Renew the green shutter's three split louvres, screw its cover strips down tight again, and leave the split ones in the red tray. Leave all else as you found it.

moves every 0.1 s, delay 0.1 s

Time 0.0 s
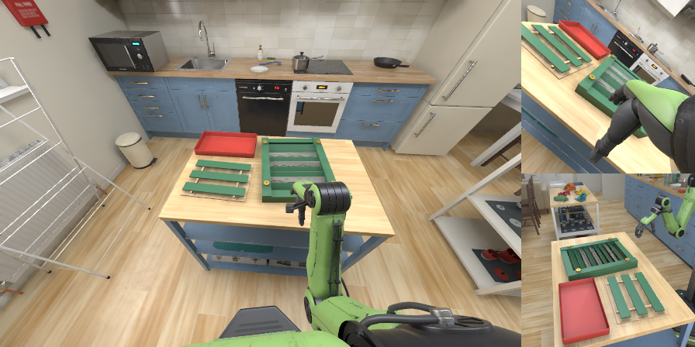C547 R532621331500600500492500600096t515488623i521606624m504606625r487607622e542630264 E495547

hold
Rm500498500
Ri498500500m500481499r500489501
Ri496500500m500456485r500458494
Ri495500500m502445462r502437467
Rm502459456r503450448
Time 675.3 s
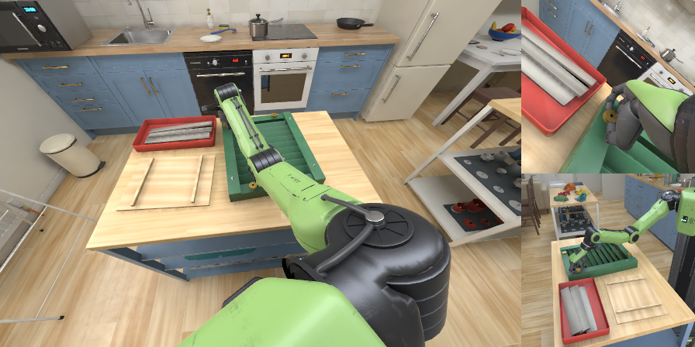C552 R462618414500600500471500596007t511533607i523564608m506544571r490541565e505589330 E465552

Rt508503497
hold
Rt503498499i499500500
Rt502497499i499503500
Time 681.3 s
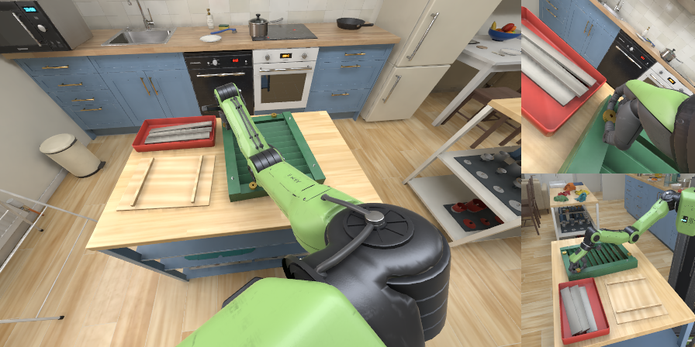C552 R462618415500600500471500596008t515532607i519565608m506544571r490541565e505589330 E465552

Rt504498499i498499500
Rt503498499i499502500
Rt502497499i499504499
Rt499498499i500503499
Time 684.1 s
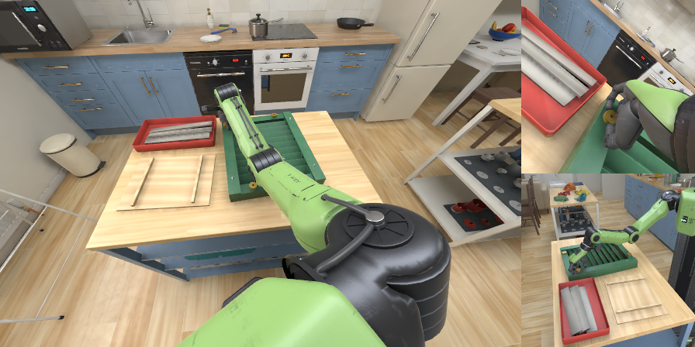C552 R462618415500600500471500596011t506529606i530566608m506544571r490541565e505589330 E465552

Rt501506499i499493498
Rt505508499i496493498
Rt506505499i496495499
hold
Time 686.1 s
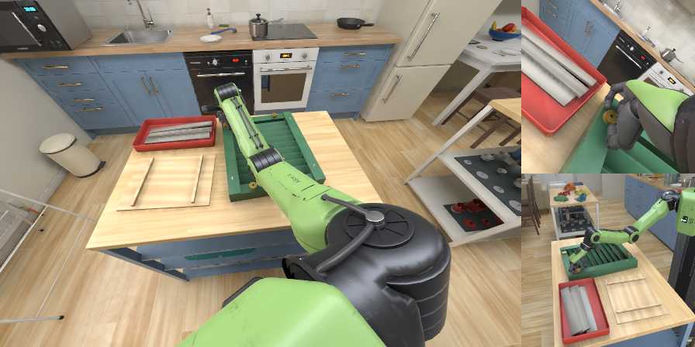C552 R462618415500600500471500596010t504530606i531565608m506544571r490541565e505589330 E465552

Rt504507499i497493498
Rt505507499i496493498
Rt505504499i497496499
Rt505503499i496497499
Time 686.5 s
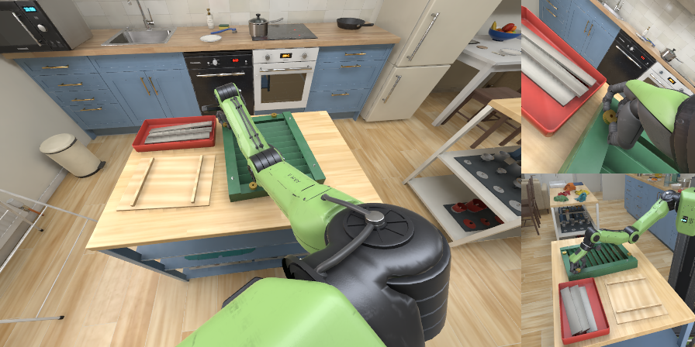C552 R462618415500600500471500596004t506534606i529560607m506544571r490541565e505589330 E465552

Rt506503498
Rt507502498i495498498
Rt508502498i494498498
Rt509502498i494497498
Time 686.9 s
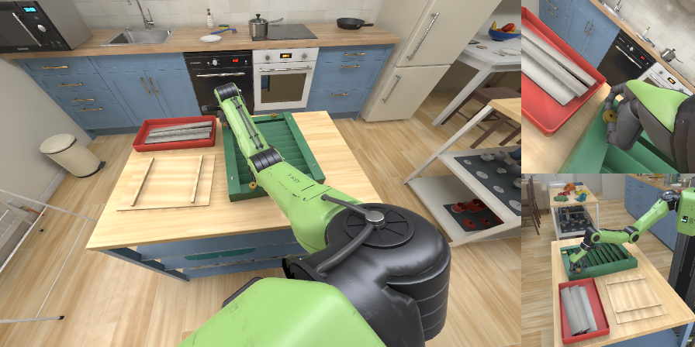C552 R462618415500600500471500596006t511533607i524564608m506544571r490541565e505589330 E465552

Rt508502498i495495498
Rt507503497
Ri498494498
Rt502502498i499496498
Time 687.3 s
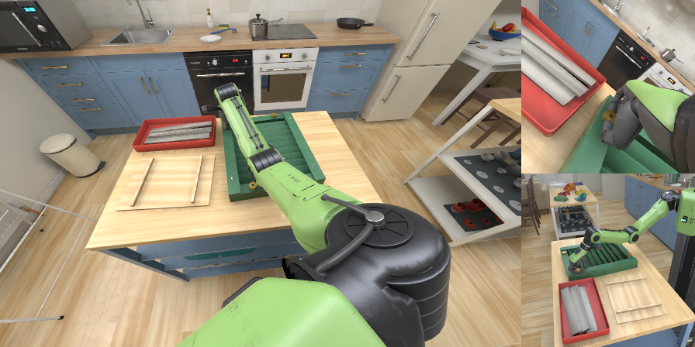C552 R462618415500600500471500596009t518531606i518565608m506544571r490541565e505589330 E465552

Rt502499499i500501499
Rt502497500i500504500
hold
Rt500498500
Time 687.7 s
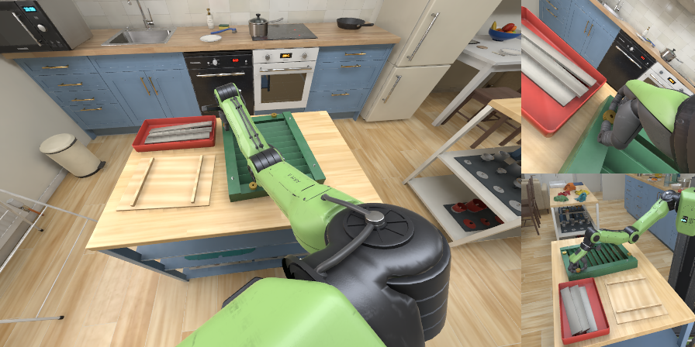C552 R462618415500600500471500596014t520528606i518568608m506544571r490541565e505589330 E465552

Rt499499500
Rt498499500
Rt501500500
R501500500t499499500m500500502
Rt498498500m500499503r500499502
hold
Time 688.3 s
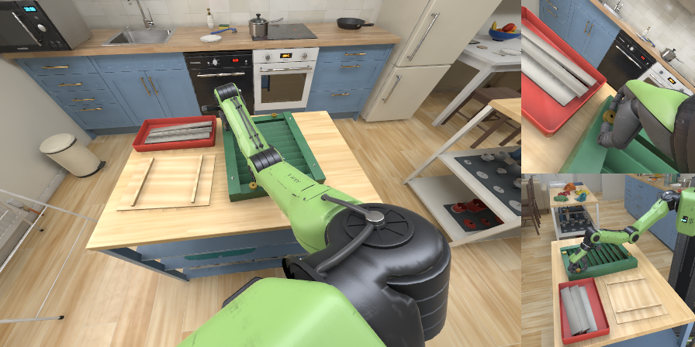C552 R462618415500600500471500596015t519526606i517569608m506544572r490541565e505589330 E465552

R499500500t499505500i500495500
Rt500505500
Ri500495500
Rt500498500i500499499
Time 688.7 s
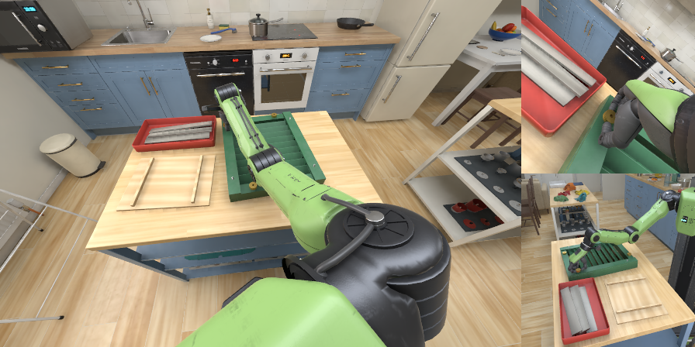C552 R462618415500600500471500596012t517528606i517565608m506543574r490540566e505589330 E465552

Rt500500499i501497498m500500499r500500499
Rt500502499i501496498m500500497r500500497
hold
Ri501495498m500500497r500500497
Rt501503499m500500497r500500497
Rm500500497r500500497
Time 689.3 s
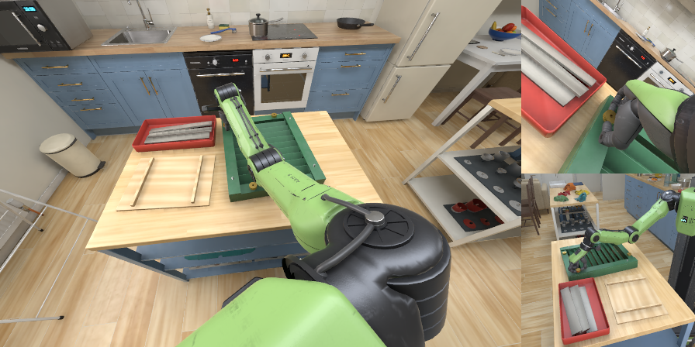C552 R462618415500600500471500596010t517529606i518565608m506543570r490540563e505588330 E465552

Rm500500497r500500497
Rt500502499m500500497r500501497
Rm500500497
Rm500501498
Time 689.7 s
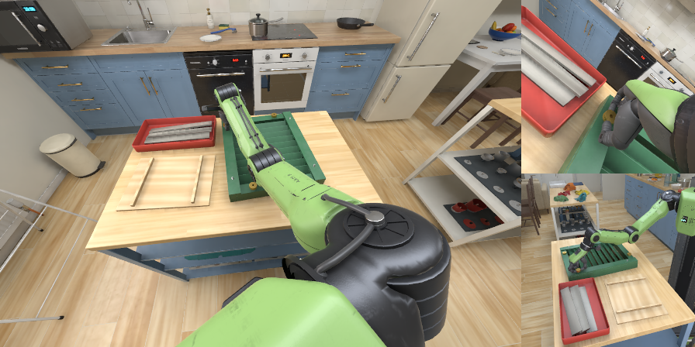C552 R462618415500600500471500596010t518529606i518564608m506543566r490541559e505589330 E465552

Rr500501499
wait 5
Rt500503499i500498499m500500501r500500501
Rt500498500i500504500m500500502r500500502
Rt499497500i501505500m500500503r500499503
Rt495498500i505503500m500500503
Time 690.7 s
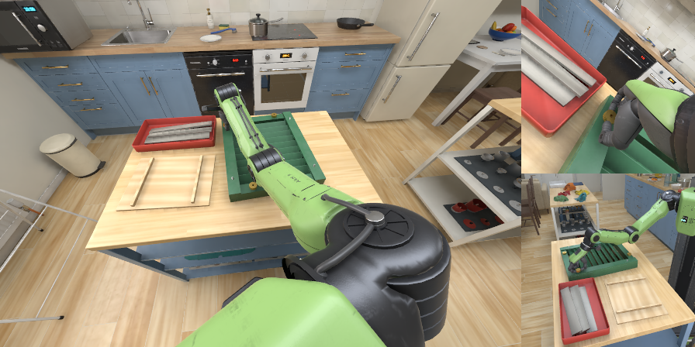C552 R462618415500600500471500596013t517528606i518568608m506544567r490541560e505589330 E465552

Rt491500500i510499500r500500502
Rt488503500i512496500m500500502r500500502
Rt490504500i508495500m500500502
Rt496505500i502494500
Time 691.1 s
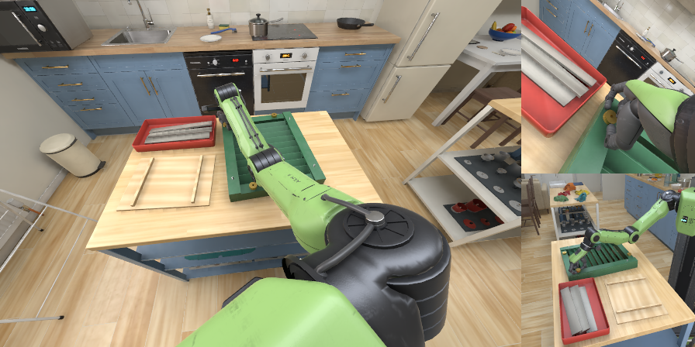C552 R462618415500600500471500596010t505530606i531565608m506544570r490541562e505589330 E465552

Rt502506499i498493499r500500501
Rt505507499i496493498m500500501
Rt505505499r500500501
Rt505504499i497497499
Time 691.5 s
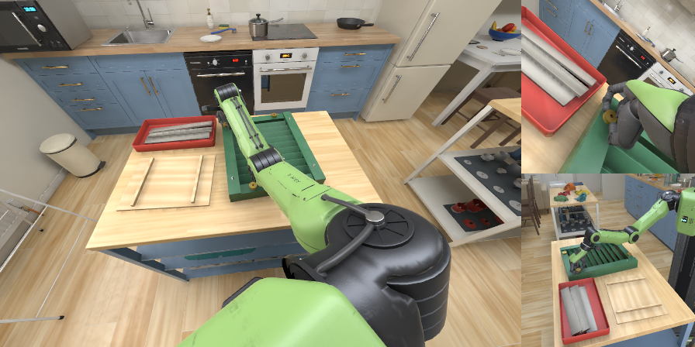C552 R462618415500600500471500596004t506534606i529560607m506544571r490541563e505589330 E465552

Rt505503498i496498498
Rt507502498i495498498m500500501
Rt508502498i495498498
Rt508502498i494497498r500500501
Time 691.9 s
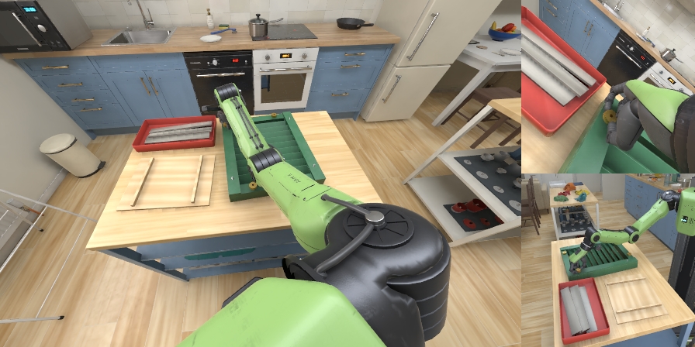C552 R462618415500600500471500596006t510533607i525563608m506544572r490541563e505589330 E465552

Rt508502498i494496498
R499500501t507503498i495495498
Rt506503497
Rt504498499i499500500
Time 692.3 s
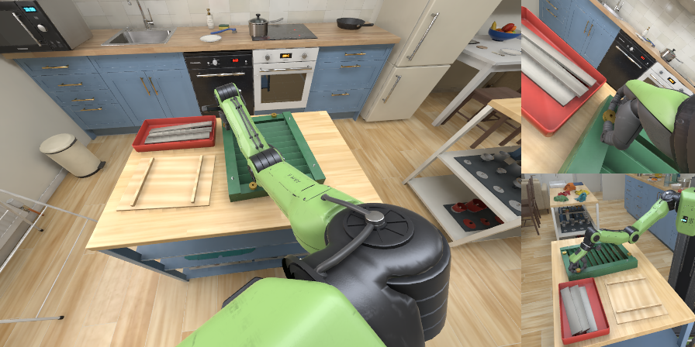C552 R462618415500600500471500596009t517531607i518565608m506544572r490541564e505589330 E465552

Rt503497499i500503500
Rt501497499i499504499
Rt497498499i502503499
Rt491500500i508501500
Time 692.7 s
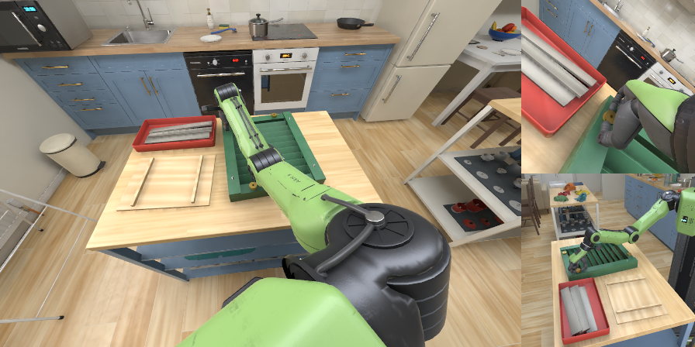C552 R462618415500600500471500596014t519527606i518568608m506544572r490541564e505589330 E465552

Rt486502500i512497500
Rt487503500i511495500
Rt493504500i505494500
Rt500506500i500494499
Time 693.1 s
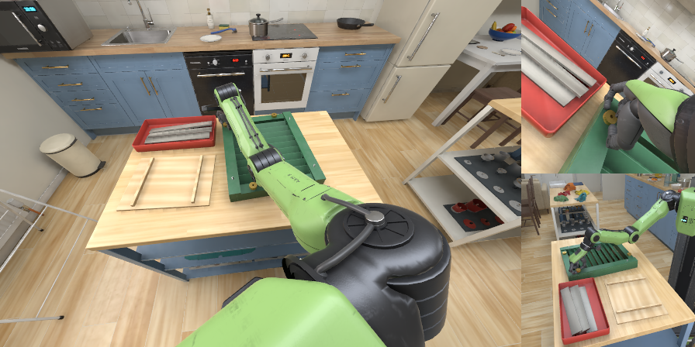C552 R462618415500600500471500596009t504530606i531564608m506544572r490541564e505589330 E465552

Rt504508499i496493498
Rt505506499i496494498
Rt505504499
Rt506503499i497497499
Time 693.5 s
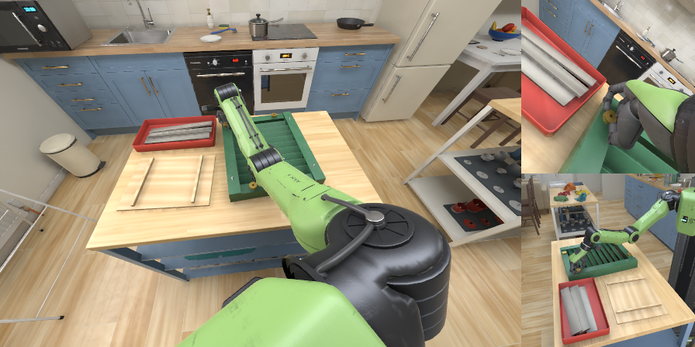C552 R462618415500600500471500596004t506533606i528560608m506544572r490541564e505589330 E465552

Rt507503498i496497498
Rt507503498i495498498
Rt508502498i494498498
Rt508502498i494497498
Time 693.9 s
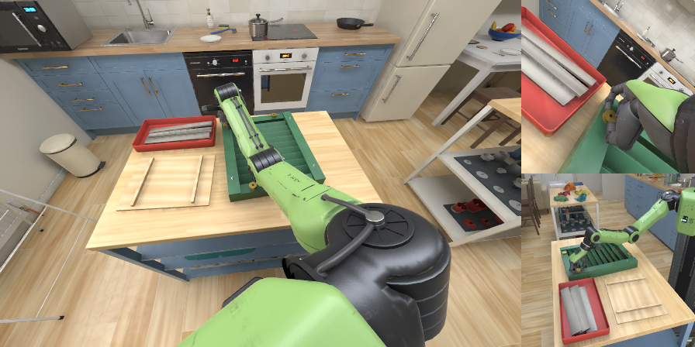C552 R462618415500600500471500596007t511533607i524564608m506544572r490541564e505589330 E465552

Rt508502498i494496498
Rt507503497
Rt504498499i498499500
Rt503498499i500502500
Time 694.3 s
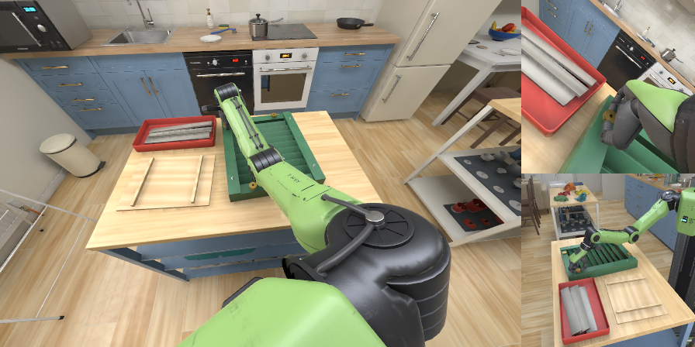C552 R462618415500600500471500596010t518530607i517565608m506544572r490541564e505589330 E465552

Rt502497499i500504499
Rt499498499
Rt493499500i505502500
Rt488501500i511498500
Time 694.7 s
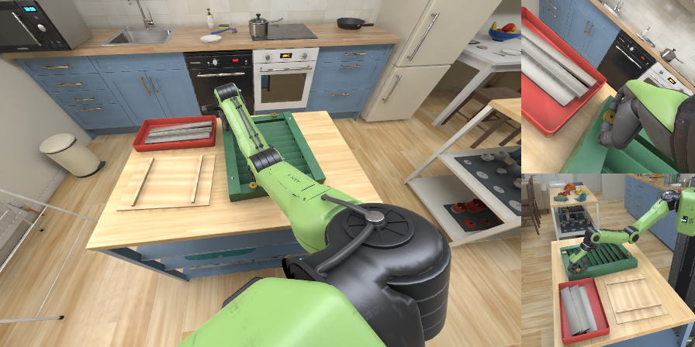C552 R462618415500600500471500596014t517527606i519569607m506544572r490541564e505589330 E465552

Rt486503500i513495500
Rt490504500i508495500
Rt497505500i502494500
Rt503507500i497493499
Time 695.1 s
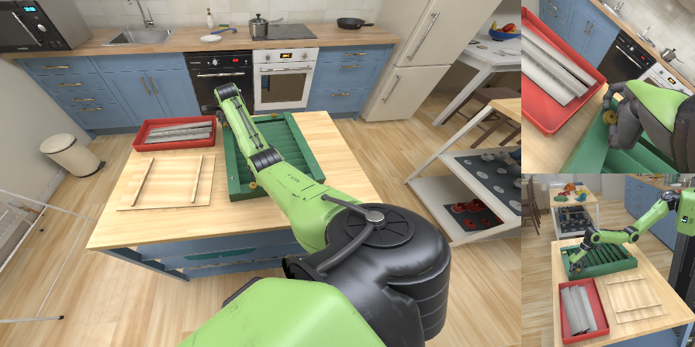C552 R462618415500600500471500596008t504531606i531563608m506544572r490541564e505589330 E465552

Rt505507499i495493498
Rt505505499
Rt505503498i497497498
Rt506503498i497497498
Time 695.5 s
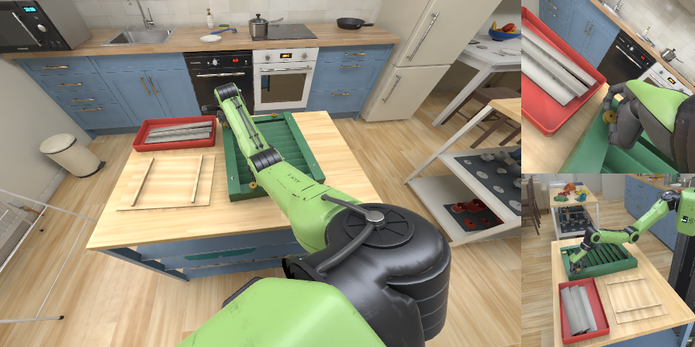C552 R462618415500600500471500596004t506533606i528560608m506544572r490541564e505589330 E465552

Rt507503498i495498498
Rt508502498i494498498
Rt509502498i494497498
Rt509502498i495496498
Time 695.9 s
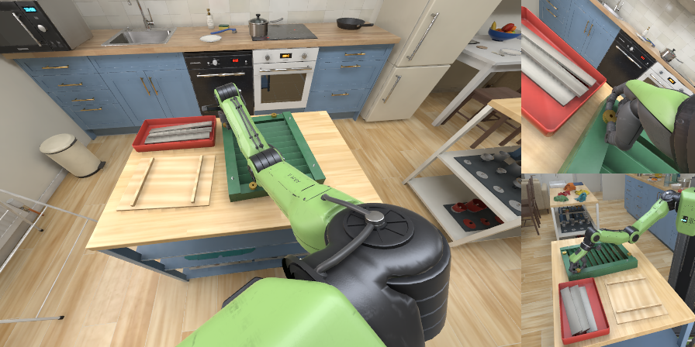C552 R462618415500600500471500596007t512532607i522564608m506544572r490541564e505589330 E465552

Ri496495498
Rt506504497
Rt503498499i499501500
Rt502497499i499504500
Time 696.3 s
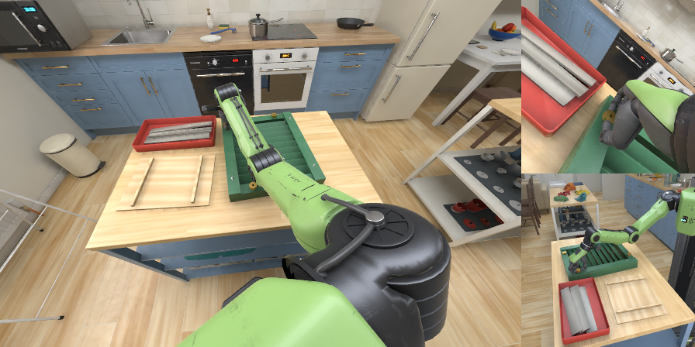C552 R462618415500600500471500596010t519530607i518565608m506544572r490541564e505589330 E465552

Rt501497499
Rt496498499i503503499
Rt490500500i509500499
Rt486502500i513496499
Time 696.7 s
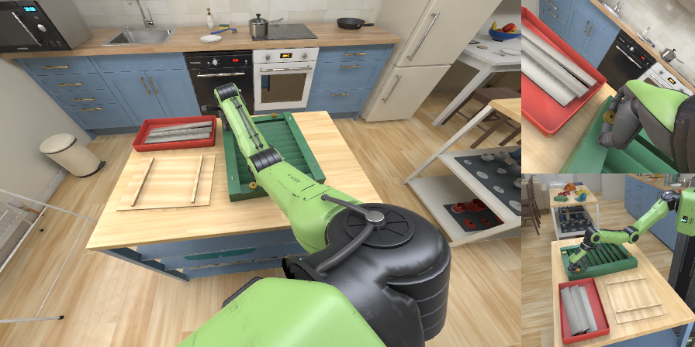C552 R462618415500600500471500596015t515527606i521569608m506544572r490541564e505589330 E465552

Rt488503500i511495500
Rt494505500i504494500
Rt501507500i499493500
Rt505508499i496493498
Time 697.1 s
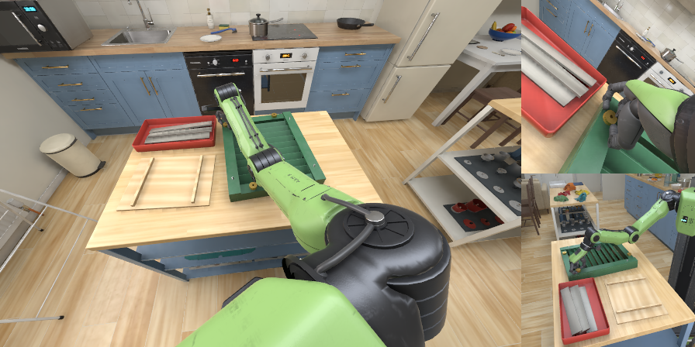C552 R462618415500600500471500596006t504532606i530562608m506544572r490541564e505589330 E465552

Rt505505499i496495498
Rt505504499
Rt505503499i496497499
Rt507503498i496498498
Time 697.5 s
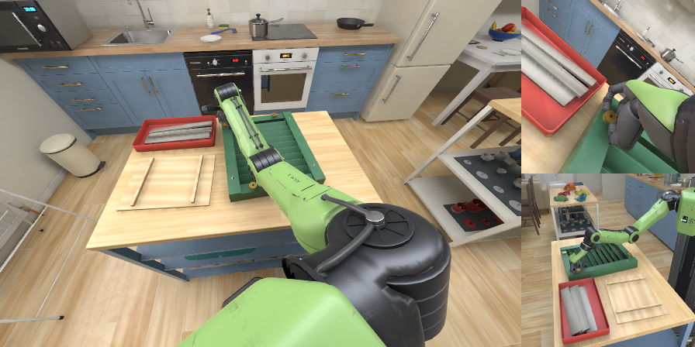C552 R462618415500600500471500596004t507533606i528561608m506544572r490541564e505589330 E465552

Rt508502498i495498498
Rt508502498i494497498
Rt508502498i494496498
Rt508503497i495495497
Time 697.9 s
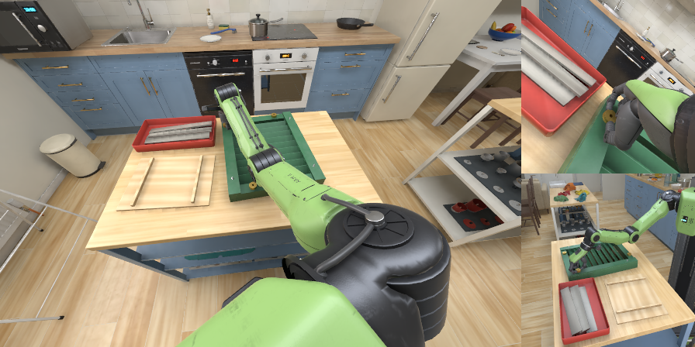C552 R462618415500600500471500596008t513532607i521565609m506544572r490541564e505589330 E465552

Ri497495497
Rt504498499i498500499
Rt502497499i499503500
Rt502497499i500504500
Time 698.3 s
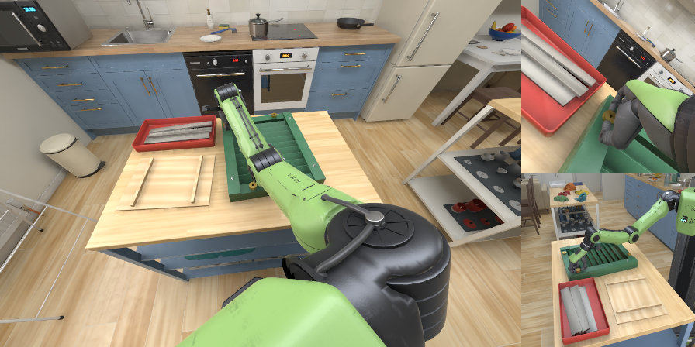C552 R462618415500600500471500596011t519529606i517566608m506544572r490541564e505589330 E465552

Rt498498500i501503500
Rt493499500i507501500
Rt487501500i511497500
Rt486503500i512495500
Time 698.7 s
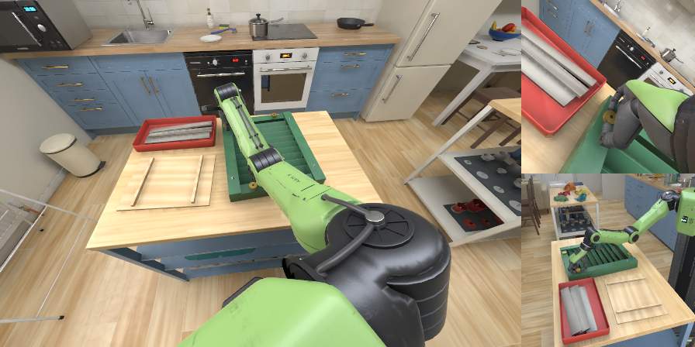C552 R462618415500600500471500596014t512527606i524568608m506544572r490541564e505589330 E465552

Rt492504500i507495500
Rt498506500i501494499
Rt504507499i497493498
Rt505507499i496493498
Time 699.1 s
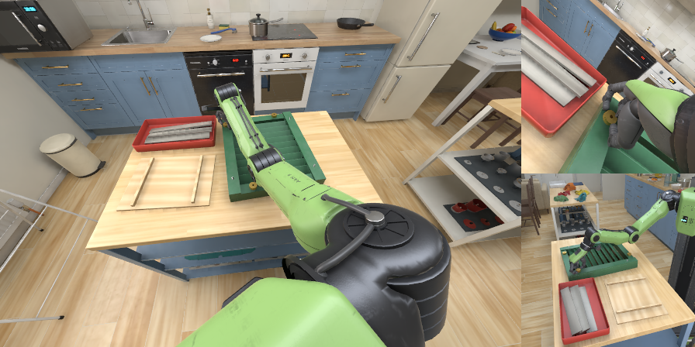C552 R462618415500600500471500596005t505533606i529561607m506544572r490541564e505589330 E465552

Rt505505499i497496499
Rt505504499i496497499
Rt506503498i495498498
Rt507503498i495498498
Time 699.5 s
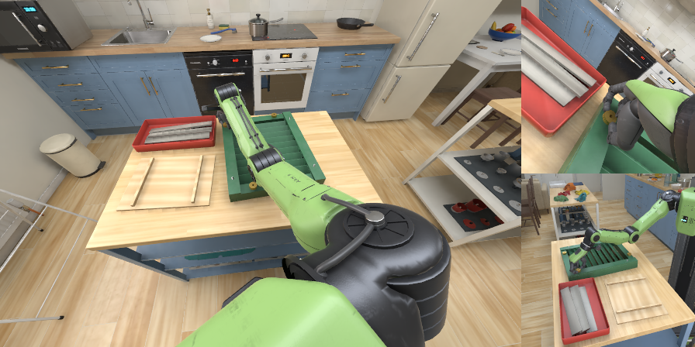C552 R462617415500600500471500596005t507533607i527561608m506544572r490541564e505589330 E465552

Rt508502498i494497498
Rt508502497i494496497
Rt508503497i495495497
Rt507503497i497494498
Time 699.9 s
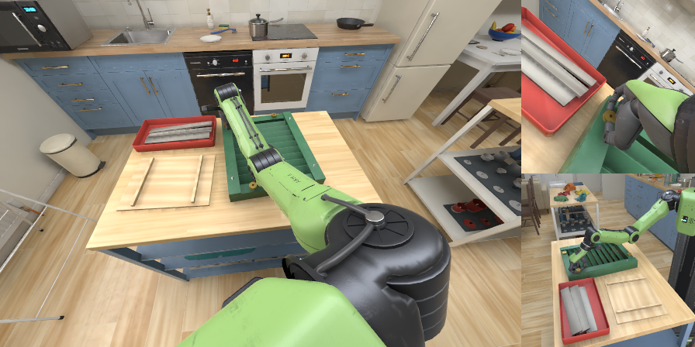C552 R462618415500600500471500596009t515531607i520565608m506544572r490541564e505589330 E465552

hold
Rt503498499i499501500
Rt502497499i499504500
Rt500497499
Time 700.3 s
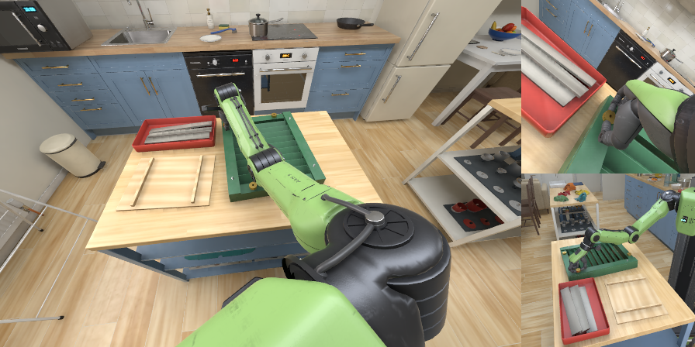C552 R462618415500600500471500596012t519529606i518566608m506544572r490541564e505589330 E465552

Rt495498499i504502499
Rt489501500i510499499
Rt486503500i513496499
Rt489504500i509495500
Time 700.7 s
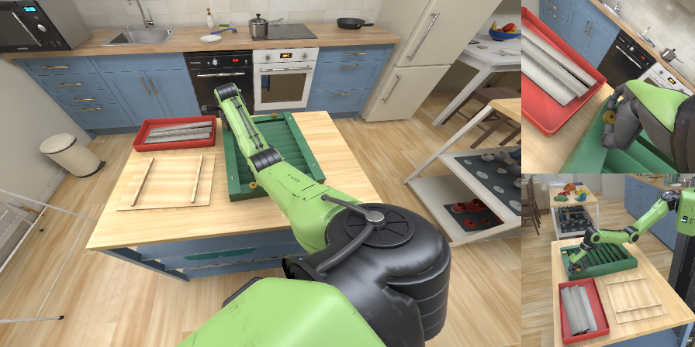C552 R462618415500600500471500596013t509528606i527567607m506544572r490541564e505589330 E465552

Rt496505500i503494500
Rt502506499i498493499
Rt505507499i496493498
Rt505505500
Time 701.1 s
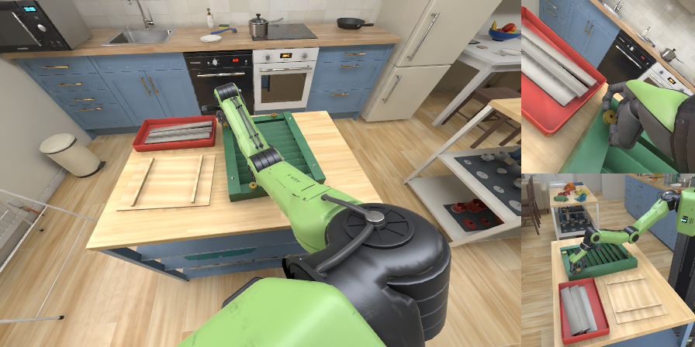C552 R462618415500600500471500596004t505533606i529560607m506544572r490541564e505589330 E465552

Rt505504499i497497499
Rt506503499i496497499
Rt507503498i495498498
Rt508502498i494498498
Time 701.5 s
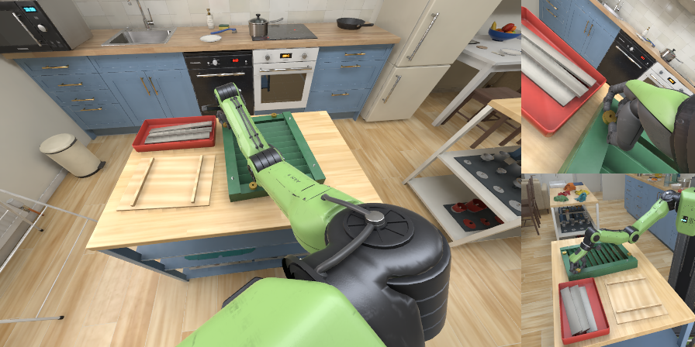C552 R462617415500600500471500596005t508533607i527562608m506544572r490541564e505589330 E465552

Rt509502497i494497497
Rt508503497i494496497
Rt507503497i495495497
Rt506503497i497494498
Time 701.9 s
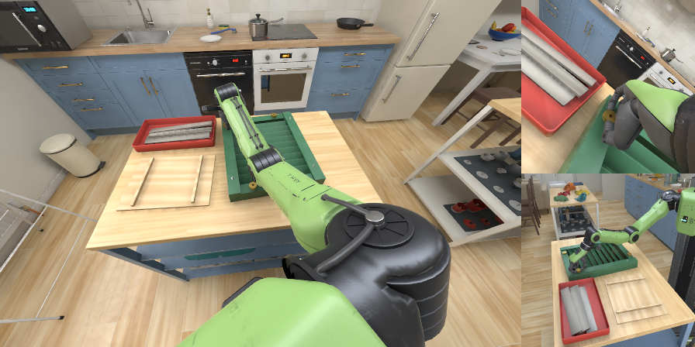C552 R462618415500600500471500596009t516531607i519565608m506544572r490541564e505589330 E465552

Rt504498499i499500500
Rt502497499i499503500
Ri500504500
Rt497498500i502503500
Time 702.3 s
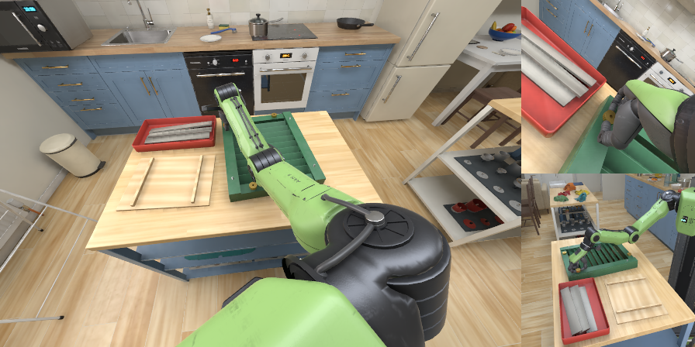C552 R462618415500600500471500596013t519528606i517568608m506544572r490541564e505589330 E465552

Rt491500500i508500500
Rt487502500i512497499
Rt487503500i511495500
Rt493504500i506495500
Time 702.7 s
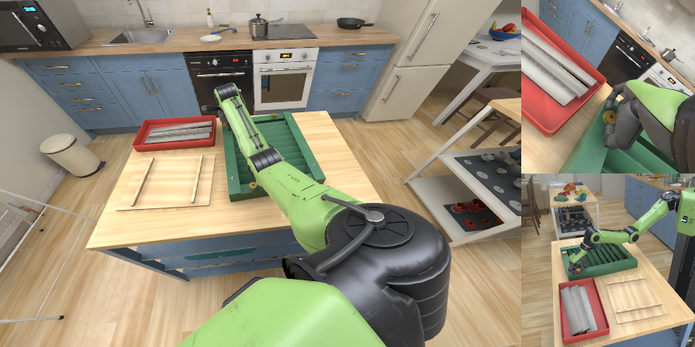C552 R462618415500600500471500596012t506529606i529566608m506544572r490541564e505589330 E465552

Rt500506499i500494499
Rt504507499i496493498
Rt506506499i496494498
Ri497496499
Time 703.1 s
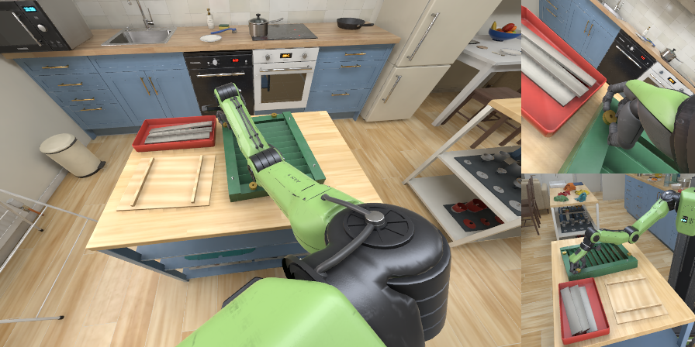C552 R462618415500600500471500596004t506533606i529560607m506544572r490541564e505589330 E465552

Rt506503499i497497499
Rt506503498i495497498
Rt507503498i494498498
Rt508502498i494497498
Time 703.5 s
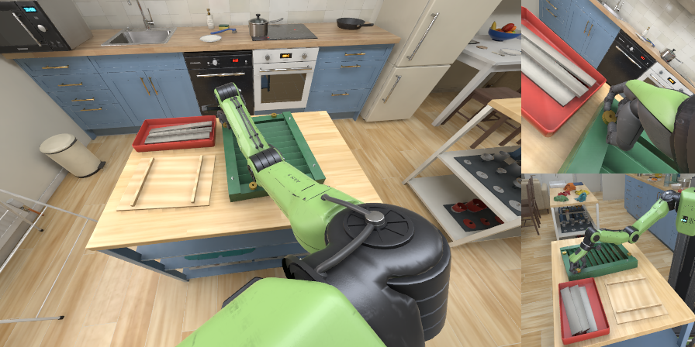C552 R462617415500600500471500596006t509533607i525563609m506544572r490541564e505589330 E465552

Rt509502497i495496497
Rt508503497i495495497
Rt507503497
Rt504499499i498499499
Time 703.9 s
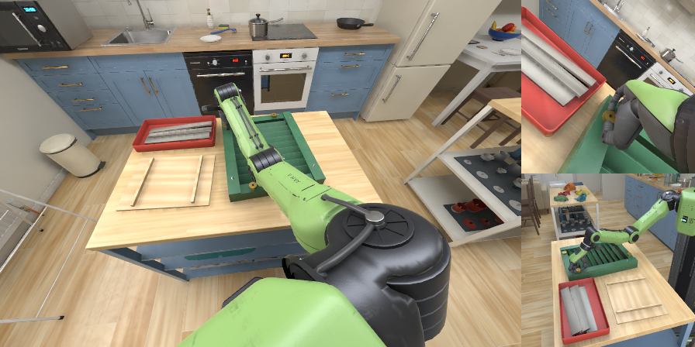C552 R462618415500600500471500596009t517531607i518565608m506544572r490541564e505589330 E465552

Rt503498499i499502500
Rt501497499i499504500
Rt499497500i500503500
Rt494499500i506501500
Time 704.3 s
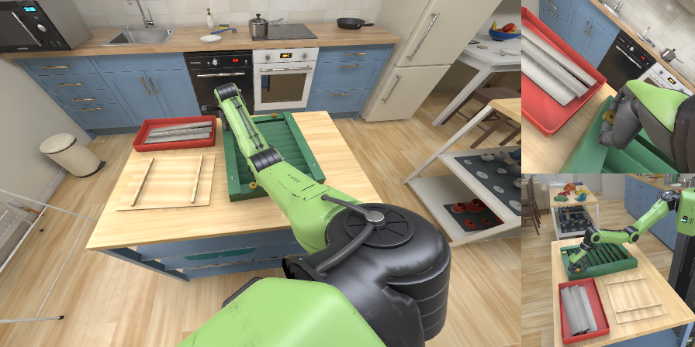C552 R462618415500600500471500596014t519527606i517568608m506544572r490541564e505589330 E465552

Rt488501500i511498500
Rt486503500i513496500
Rt490504500i508495500
Rt497505500i502494499
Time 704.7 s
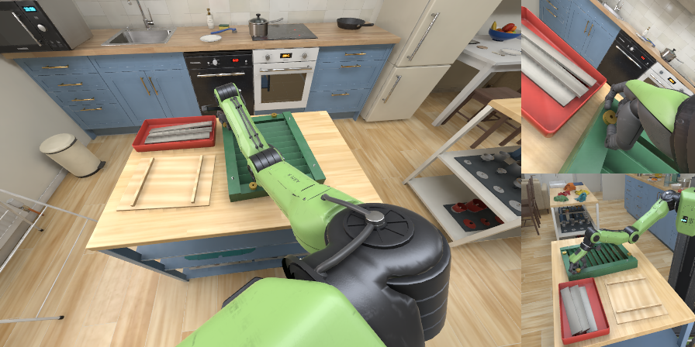C552 R462618415500600500471500596010t504530606i531565608m506544572r490541564e505589330 E465552

Rt503507499i497493498
Rt505508499i496493498
Rt505505499
Rt505504499i496497499
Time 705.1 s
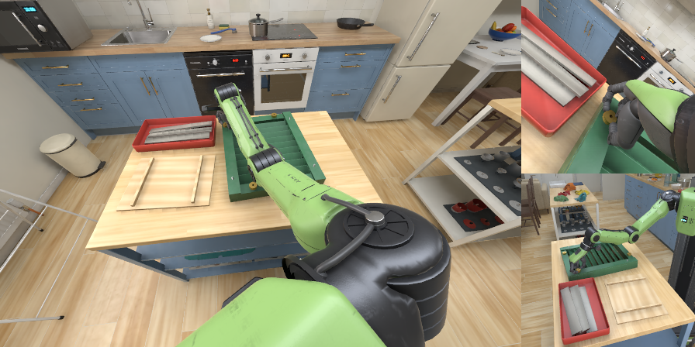C552 R462618415500600500471500596004t506534607i529560608m506544572r490541564e505589330 E465552

Rt506503498
Rt507503498i495498498
Rt508503498i494498498
Rt509502497i494497497
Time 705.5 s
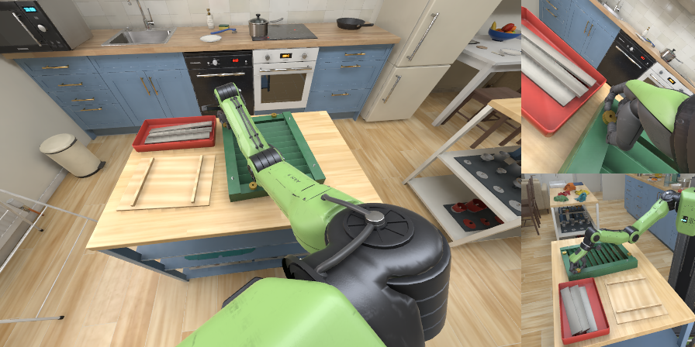C552 R462617415500600500471500596007t510532607i525564609m506544572r490541564e505589330 E465552

Rt508503497i494496498
Rt507503497
Rt506504497i498494498
Rt504498499i499500500
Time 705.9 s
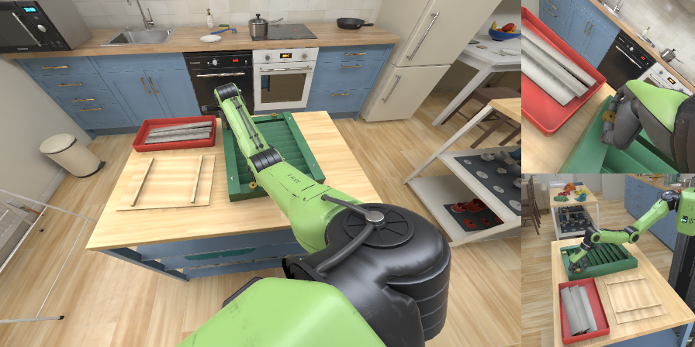C552 R462618415500600500471500596010t517530607i518565608m506544572r490541564e505589330 E465552

Rt503497499i499504500
Rt501497499
Rt496498499i503503499
Rt490500500i509500499
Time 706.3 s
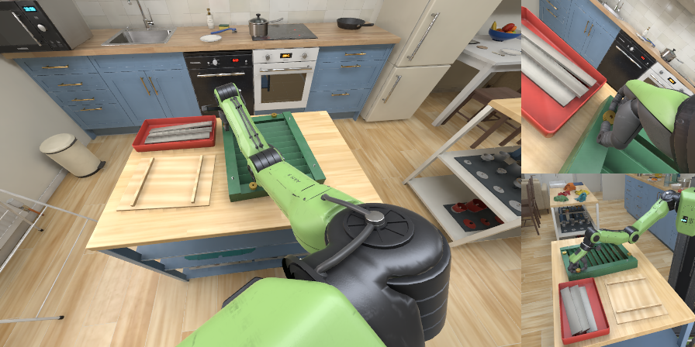C552 R462618415500600500471500596015t519527605i518569608m506544572r490541564e505589330 E465552

Rt486502501i513496500
Rt487504500i510495500
Rt494505500i504494500
Rt501507499i499493499
